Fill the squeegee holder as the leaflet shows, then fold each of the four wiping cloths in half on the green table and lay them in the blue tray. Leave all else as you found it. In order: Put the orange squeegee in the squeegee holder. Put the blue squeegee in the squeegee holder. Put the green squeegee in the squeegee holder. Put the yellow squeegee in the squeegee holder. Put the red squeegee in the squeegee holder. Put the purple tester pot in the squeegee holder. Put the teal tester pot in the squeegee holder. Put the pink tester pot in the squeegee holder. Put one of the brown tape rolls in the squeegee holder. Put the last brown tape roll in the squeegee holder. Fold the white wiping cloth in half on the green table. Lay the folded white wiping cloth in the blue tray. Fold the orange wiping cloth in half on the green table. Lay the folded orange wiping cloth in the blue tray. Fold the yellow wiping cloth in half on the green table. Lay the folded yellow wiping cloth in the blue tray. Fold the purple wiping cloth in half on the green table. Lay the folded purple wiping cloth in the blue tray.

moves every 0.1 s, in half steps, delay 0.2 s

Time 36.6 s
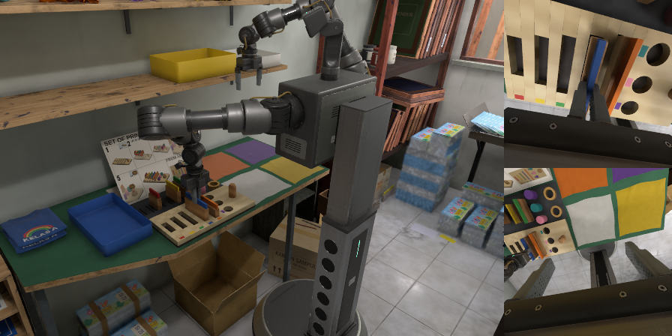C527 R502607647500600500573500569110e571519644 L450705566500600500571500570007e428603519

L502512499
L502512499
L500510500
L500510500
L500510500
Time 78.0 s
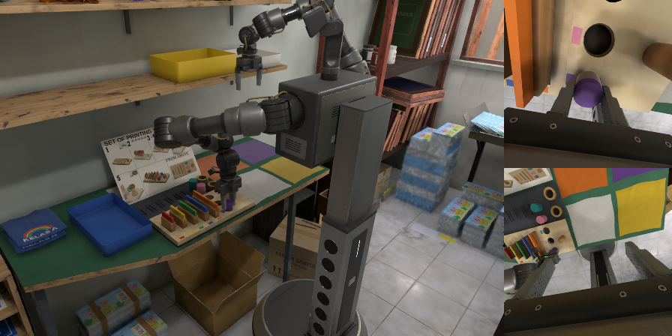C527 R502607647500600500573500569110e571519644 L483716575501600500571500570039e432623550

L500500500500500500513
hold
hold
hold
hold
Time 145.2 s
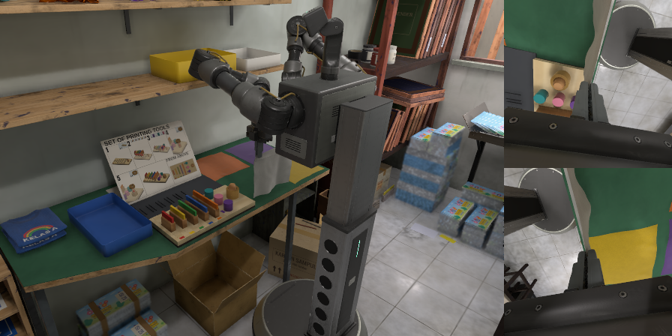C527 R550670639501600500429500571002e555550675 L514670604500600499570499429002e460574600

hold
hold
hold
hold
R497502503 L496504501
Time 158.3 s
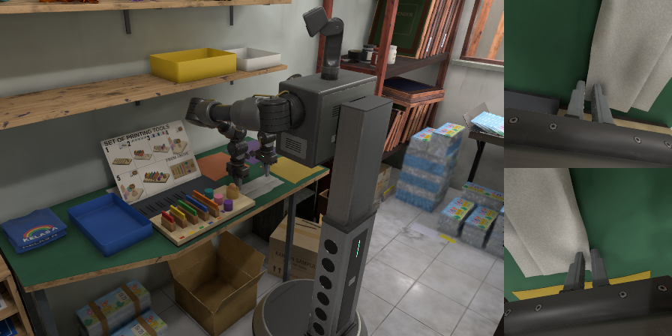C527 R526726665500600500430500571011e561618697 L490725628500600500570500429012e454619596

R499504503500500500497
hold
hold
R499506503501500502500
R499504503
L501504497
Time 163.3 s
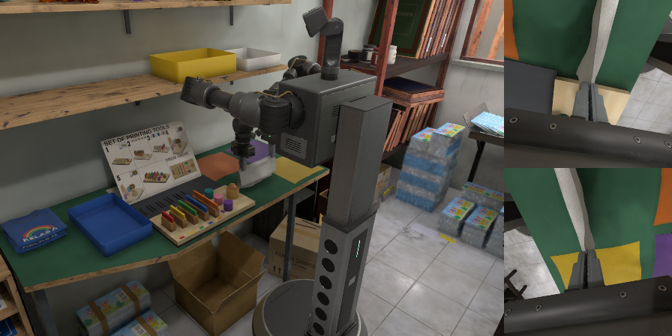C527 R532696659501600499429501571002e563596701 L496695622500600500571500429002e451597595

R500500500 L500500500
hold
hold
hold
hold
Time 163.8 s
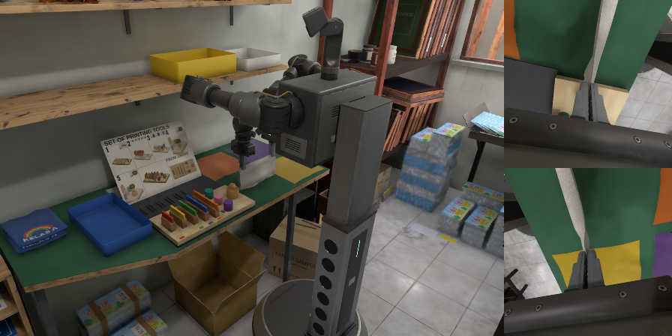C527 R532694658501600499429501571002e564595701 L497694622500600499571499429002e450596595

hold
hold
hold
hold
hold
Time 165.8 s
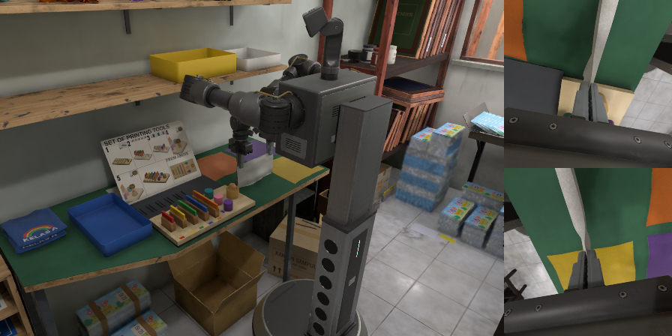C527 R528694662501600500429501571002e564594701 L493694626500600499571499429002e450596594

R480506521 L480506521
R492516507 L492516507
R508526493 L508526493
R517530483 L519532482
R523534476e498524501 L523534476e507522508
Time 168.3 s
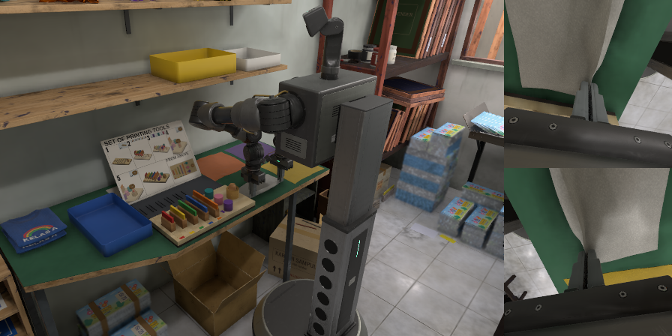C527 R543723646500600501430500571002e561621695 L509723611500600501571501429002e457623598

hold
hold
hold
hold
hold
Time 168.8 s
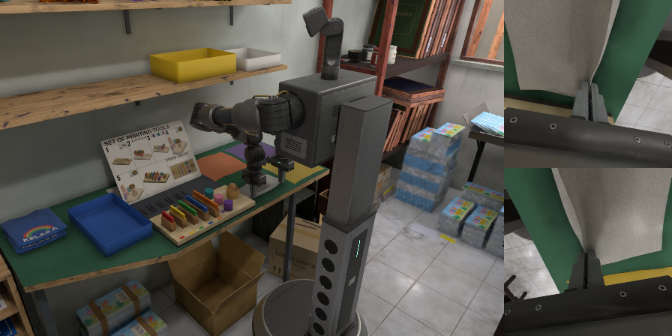C527 R544724645500600500430500571002e561623695 L509724609500600500571500429003e458624598

R506502498500500500523 L501504497500500500523
R508502493 L506504493
R511502489 L509502490
R509500490 L512500491
R508498493 L508500493
hold
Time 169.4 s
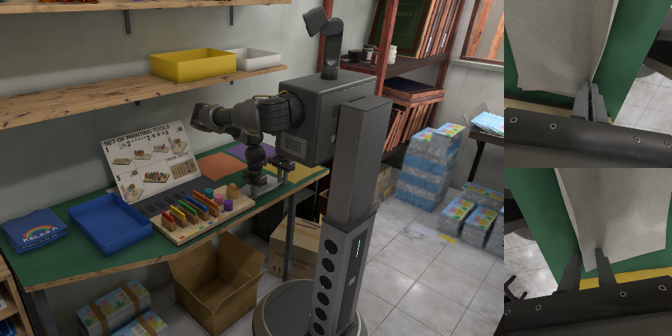C527 R546725645500600501430499571025e561624695 L510725609500600500571501429002e458625598

R500494500 L499496498
R500490500 L498490501
R500486500 L500486500
R500484500 L500484500
R500486500 L500486500
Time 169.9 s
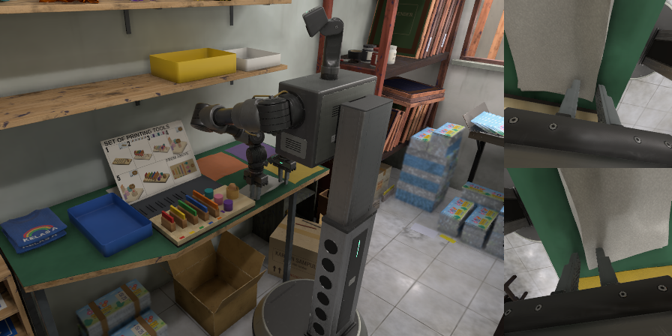C527 R546724644500600501430499571025e560623695 L511724608500600500571500429026e458625598

R500488500 L500488500
hold
hold
hold
R497504503 L504502499
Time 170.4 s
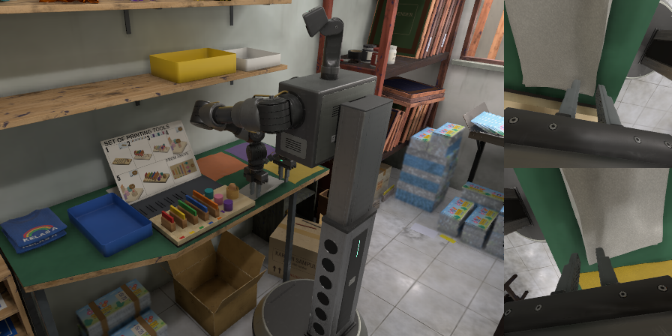C527 R546721644500600501430499571025e560621695 L511721608500600500571500429026e458623599

R496508506 L507506495
R495512509 L507512495
R496514506 L505516496
R497516503 L504516499
R499514503 L502514499
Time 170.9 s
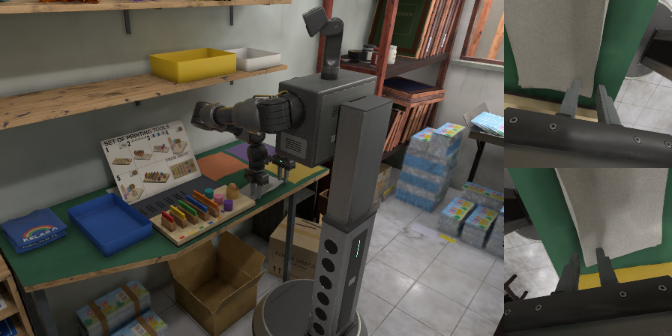C527 R546722645500600500430500571025e560622695 L512722607500600500571500429026e459624599

R500508500 L500508500
hold
hold
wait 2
R500502500 L500502500
R500504500 L500504500
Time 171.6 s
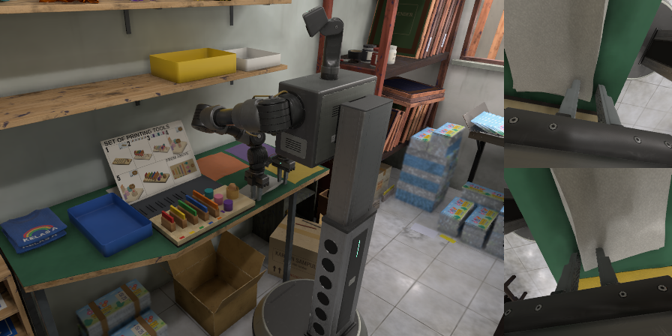C527 R545725645500600501430499571025e561624695 L512725607500600500571500429026e459626599

L500506500
R500504500
R500504500 L500504500
R500506500
hold
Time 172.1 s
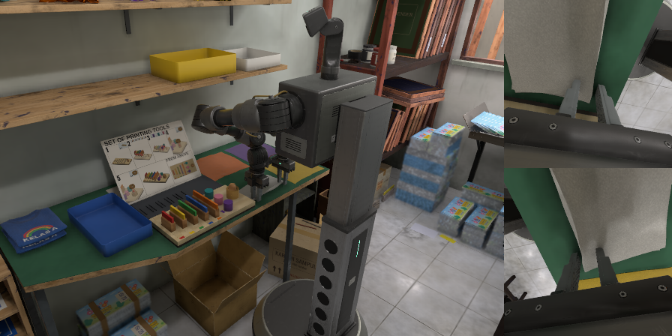C527 R545726645500600501430499571025e561624695 L512725607500600500571500429025e459627598

hold
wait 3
R500504500499500498497 L500504500499500498497
R501502502
R500502500497500499497 L498504501
hold
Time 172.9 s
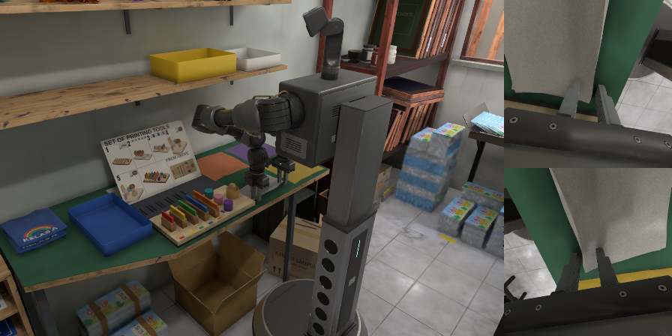C527 R545726645500600501430499571023e561625695 L512725607500600500571501429025e459627598

R502504499500500500497 L500502500500500500497
R502504499500500500500
R502504499500500500497 L501502497499500498497
L501504497
R504502499499500498497 L501504497497500499497
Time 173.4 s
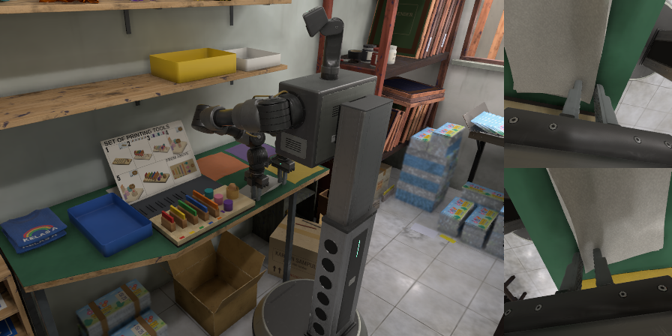C527 R545726645500600501430499571017e561624695 L512725607500600501571501429020e459627598

hold
R501504497497500499497 L503504497500500500497
L503502497
R501504497500500500497 L503502497499500498497
R501504497500500500500
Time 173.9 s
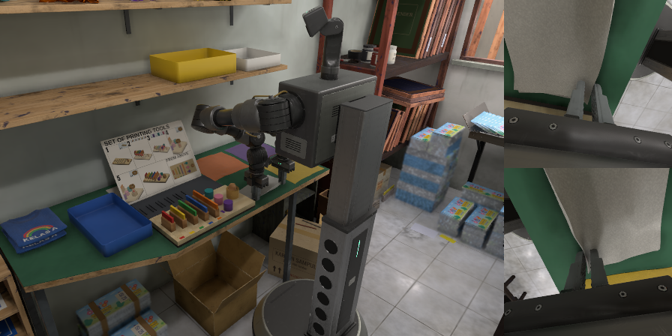C527 R545726645500600501430499571009e561624695 L512725607500600501571501429012e459627598

L501504497499500498497
R502502499
L502504499498500501497
R500504500500500500497
R500504500
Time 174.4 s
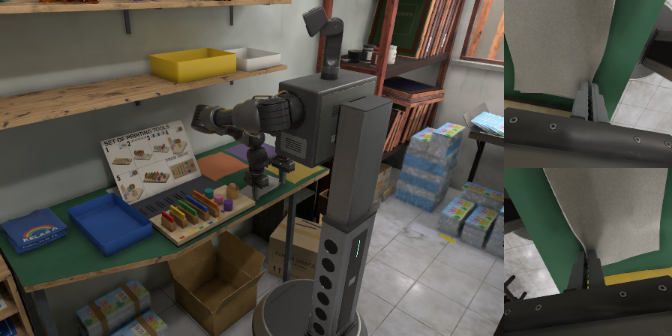C527 R545726645500600501430499571003e561625695 L512725607500600501571501429003e459627598

L501504497499500498508
hold
L502504499
R498504501497500499508
R499504503 L500502500
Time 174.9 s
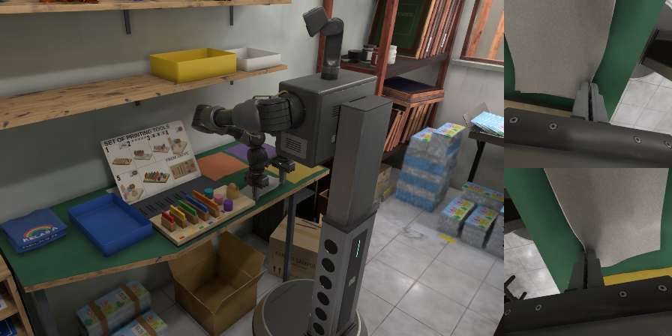C527 R545726645500600501430499571002e561625695 L512725607500600500571500429003e459627598

R497504503 L500504500
L498504501
R497502503
hold
R495504504 L497504503
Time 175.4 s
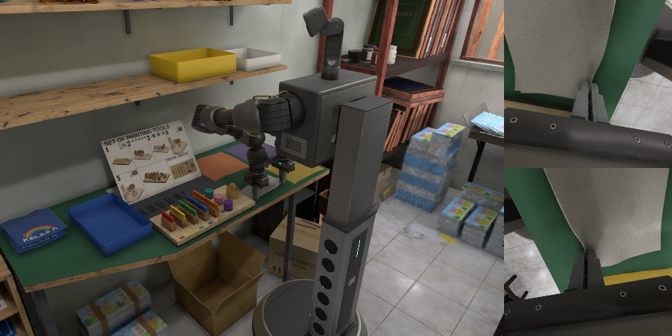C527 R545726645501600500430500571002e562624695 L512725607500600500571500429003e459627598

hold
R495504504
L497504503
R496504506 L495504504
R496504506501500502500
L495504504
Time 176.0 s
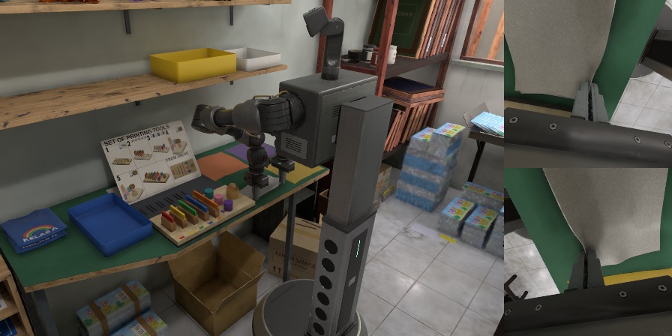C527 R545726645501600500430501571002e562624695 L512725607500600500571500429003e459627598

R495504504 L495504504
hold
R494504507 L495504504
L495504504
L494504507
R495504504
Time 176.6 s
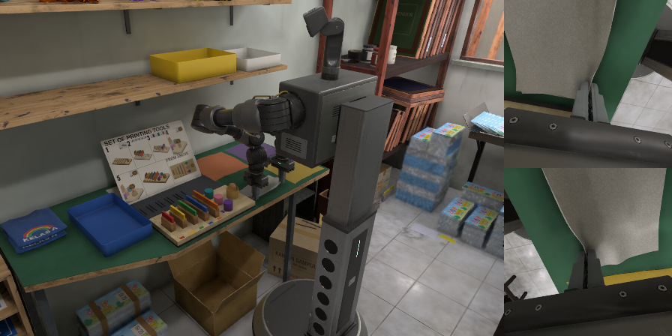C527 R545726646500600500430500571002e562624695 L512725608500600500571500429003e459627598

R494504507
L495504504
hold
R495504504
L495504504
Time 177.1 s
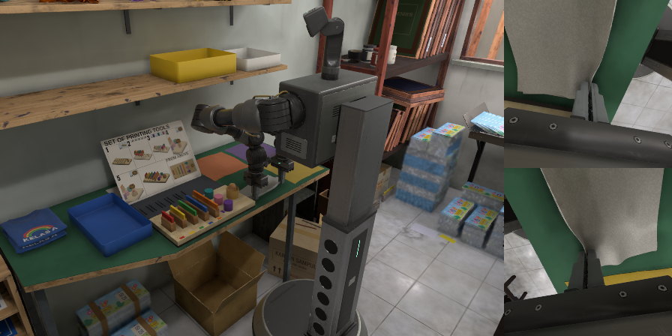C527 R544726646500600500430500571002e562624696 L511725608500600500571500429003e459626598

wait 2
R495498504500500500490 L494498507502500499490
R495492504 L491492510
R495484504 L487484511
R495474504 L486474514
R493464505 L484464515501502502500
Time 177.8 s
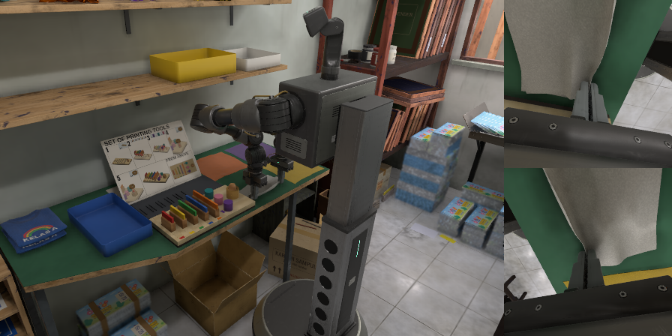C527 R544725647500600500430500571002e562624696 L510725609500600500571500429002e458626597

R490456508 L483458517
R487450511 L479450519
R481442518 L476442522
R478434521 L475434523
R475428525e502430510 L475428525
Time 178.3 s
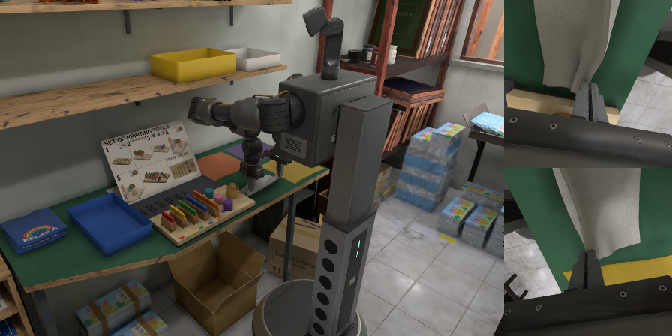C527 R542716649500600500430500571002e561616698 L506716613500600501570501429002e455617598

R475424525e504426509 L475424525
R475424525 L475424525
R480422521 L480422521
R486420514 L486420514
R494420507 L494418507e502426493
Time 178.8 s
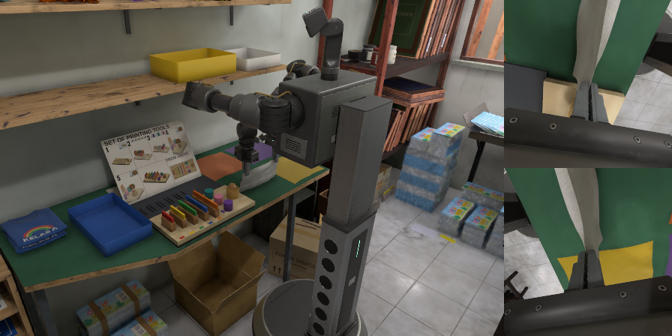C527 R536698655500600500430500571002e563599700 L500698619500600501570501429002e451601596

R498422501 L498422501
R501428497 L501430497
R502438499 L501438497
R500448500e510450494 L500448500
R500458500 L501458502
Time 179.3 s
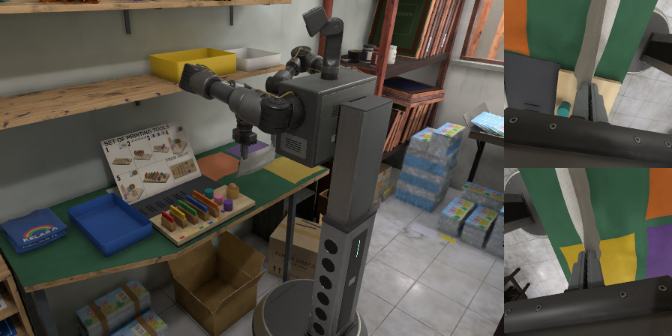C527 R534679656500600500430500571002e566584701 L498679621500600501570501429002e450584593

R500466500 L500468500
R500476500 L500476500
R500488500 L500486500
R500496500
hold
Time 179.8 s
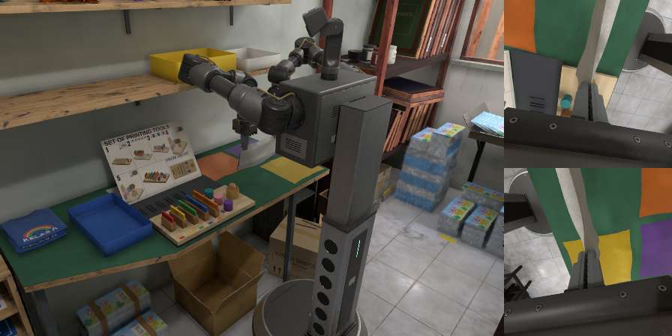C527 R534669656500600500430500571002e568574700 L498669621500600501570501429002e451576591

hold
hold
hold
hold
hold
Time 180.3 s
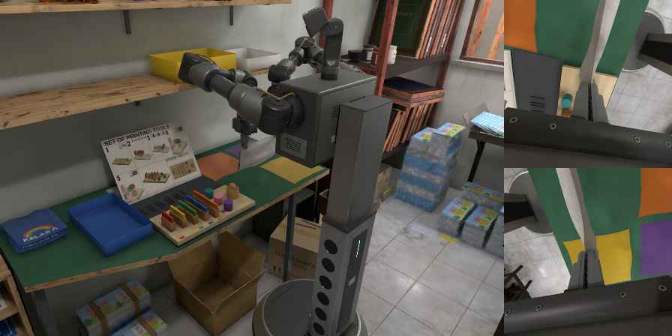C527 R534668656500600500430500571002e568574700 L498668621500600501570501429002e451576591

hold
hold
hold
hold
hold
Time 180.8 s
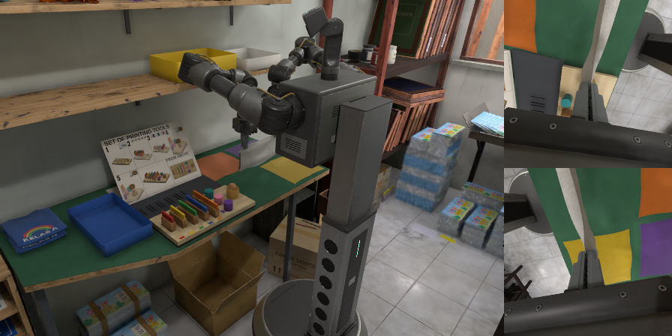C527 R534668656500600500430500571002e568574700 L498668621500600501570501429002e451576591

hold
hold
hold
hold
hold
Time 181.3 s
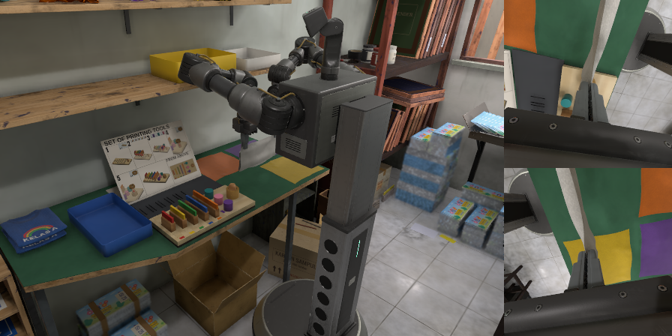C527 R534668656500600500430500571002e568574700 L498668621500600501570501429002e451576591

hold
hold
hold
hold
hold
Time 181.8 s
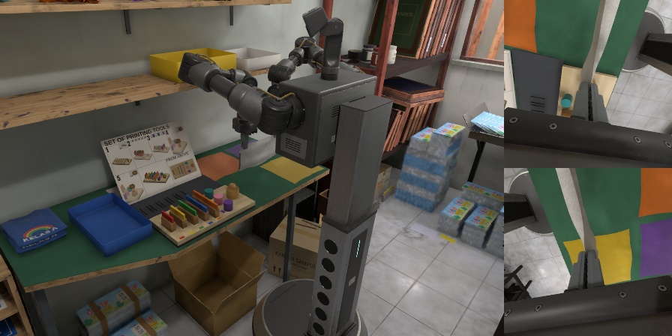C527 R534668656500600500430500571002e568574700 L498668621500600501570501429002e451576591

hold
hold
hold
B500500504
B499500510
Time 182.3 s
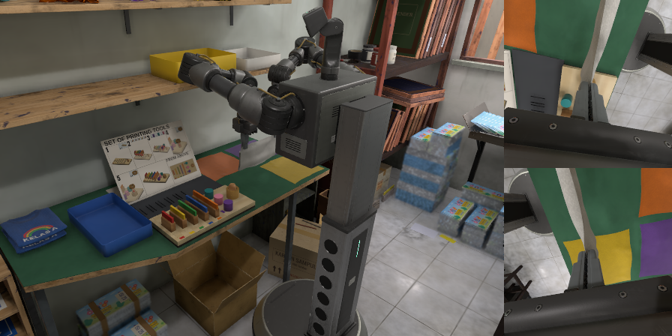C527 R534668656500600500430500571002e568574700 L498668621500600501570501429002e451576591

L499500498 B498500518
B498500525
L499500496 B498500532
B497500539
R497500499 B496500545
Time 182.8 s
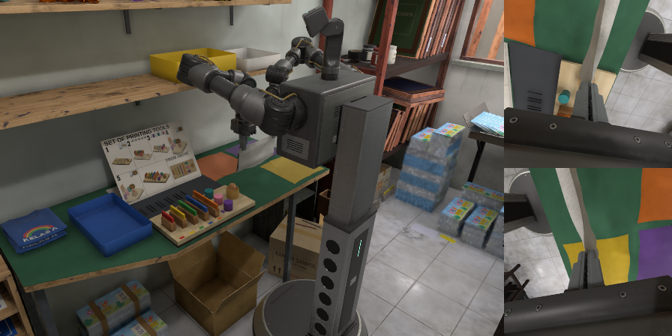C527 R530668654500600500427500568002e562574699 L496668616500600501573501432002e450576584

B496500551
R499498498500498500500 L501500497500498500500 B496500555
B495500560
R499500498 L499500498 B494500566
B494500571
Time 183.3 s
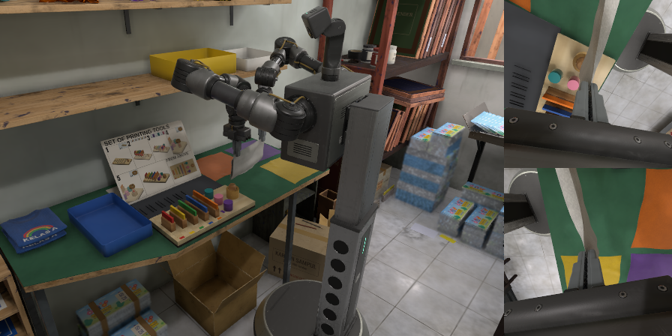C527 R517668642500600500416500554002e541574692 L490668600500600501584501446002e450576560

B494500574
B494500578
B494499580
B494499582
B493499583
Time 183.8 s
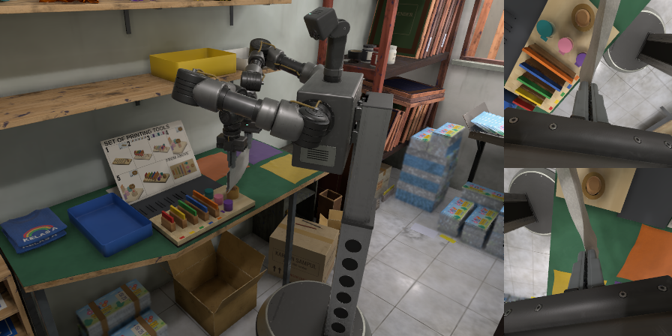C527 R501668620500600500404500529002e511574674 L486668572500600500596500471002e459576523

B493499584
B493499584
L502498499 B493499585
B493499585
B494499582
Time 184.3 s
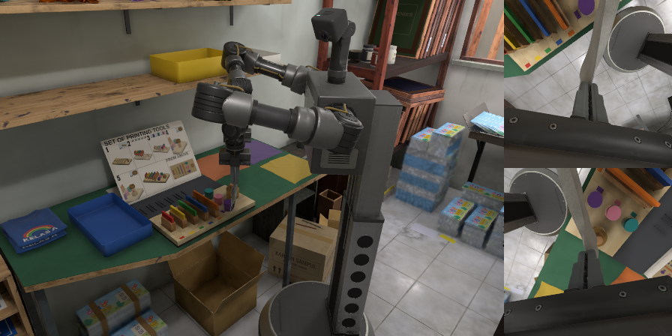C527 R491668590500600500400500498002e483574645 L492668540500600500600500502002e480576485

B494499580
B494499577
L501500502 B494499575
B494500571
B494500567
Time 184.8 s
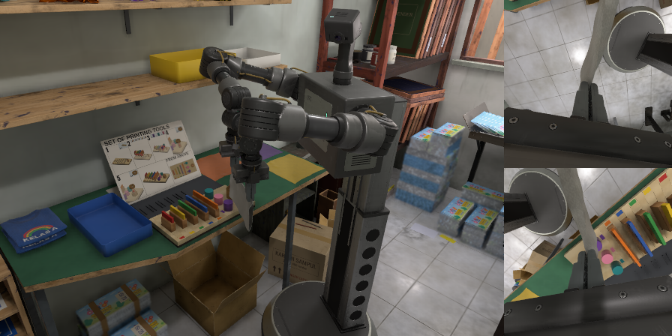C527 R490668559500600500405500468002e466574609 L506668511500600500595500532002e513576455

B495500563
B496500557
R499500503 B496500552
B496500546
L499500503 B497500541
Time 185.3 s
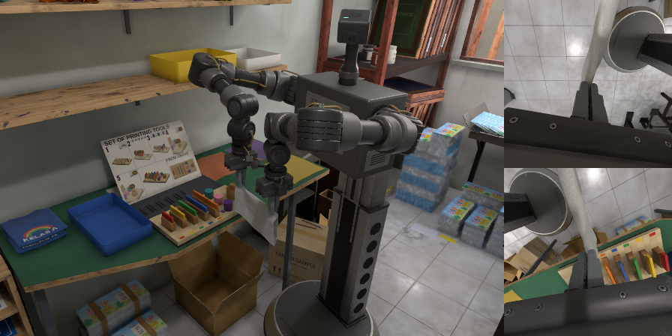C527 R497668535500600500416500446002e461574578 L524668493499600500584501554002e544576440

B498500533
B498500526
B498500520
R499500503 B499500513
L499498503
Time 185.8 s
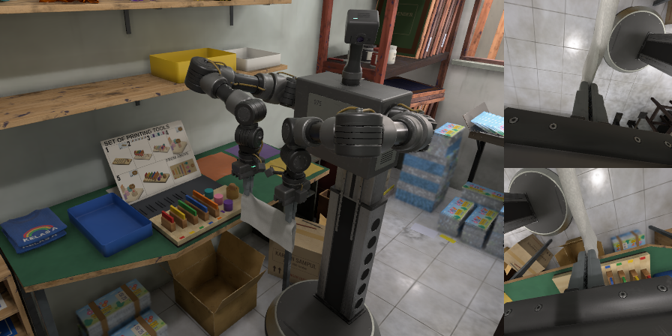C527 R503668522500600500425500434002e462574559 L536668484499600500575501566002e563576435

R499500503 B503500501
B509500500
B518500500
R497502497500500500500 B526500500
B533500500
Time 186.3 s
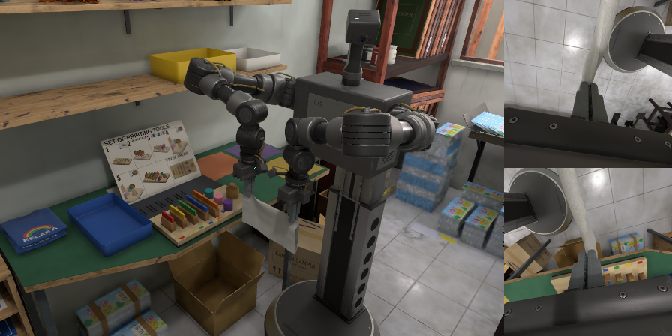C527 R503668520500600500426500432002e461574555 L537668483499600500574501568002e565576433

B541500501
B548500501
B553500500
B558500500
B562500501
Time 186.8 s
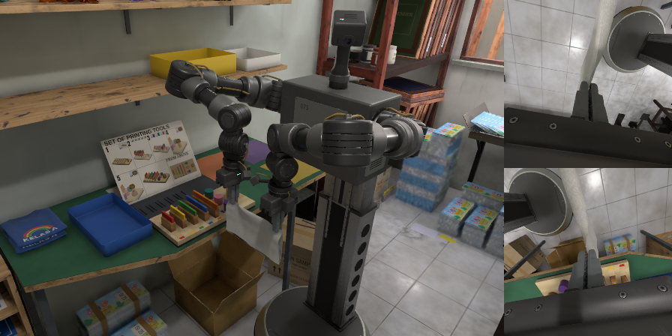C527 R489668507500600500426500432002e446574543 L523668470499600500574501568002e550576421

B566500501
B568500501
B570500501
B570500501
L500500500 B571500501
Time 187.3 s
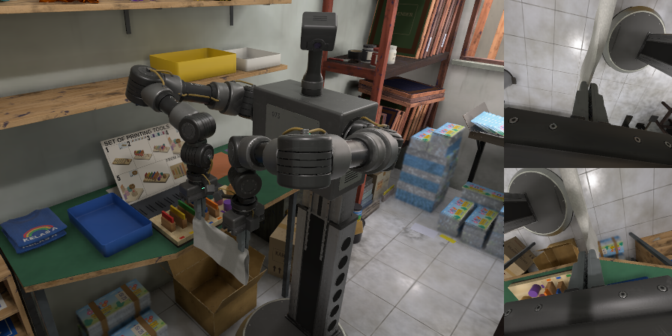C527 R463668484500600500426500432002e420574520 L497668447499600500574501568002e525576398

B570500501
B567500501
B564500500
B559500500
B555500501
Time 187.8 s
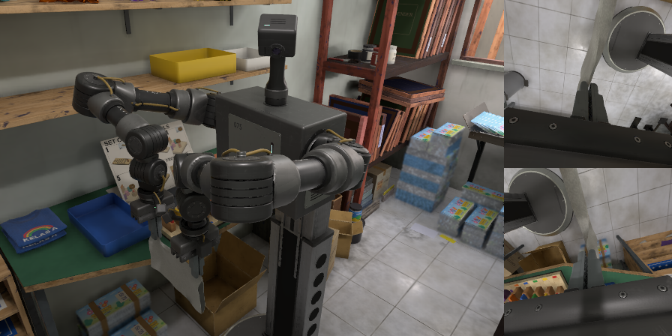C527 R434668459500600500427500432002e392574495 L468668422500600500573500568002e497576373

B549500501
B542500500
R503498501 B535500500
B528500500
B520500500
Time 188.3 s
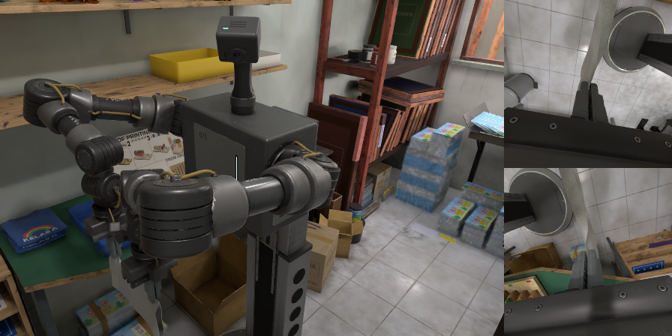C527 R413668440500600500427500432002e371574476 L447668403500600500573500568002e476576355

B512500500
B504500499
B500500494
B499500486
B500500476
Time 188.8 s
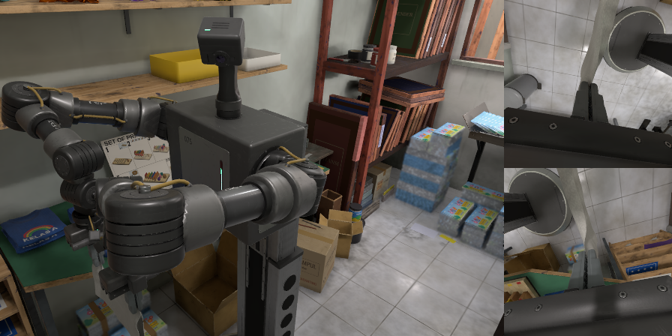C527 R406668434500600500427500432002e364574470 L440668397500600500573500568002e469576349

R496500501 L496500501500502500500 B500500467
B500500459
R497500503 B500500451
B500500444
R501500504500502500500 B500500438
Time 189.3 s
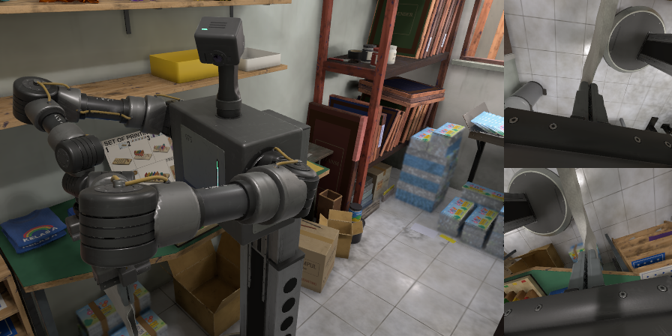C527 R402668443500600500421500439002e364574483 L433668403499600500580500560002e457576352

B500500432
L499500503 B500500427
B500500424
B500500421
B500500419
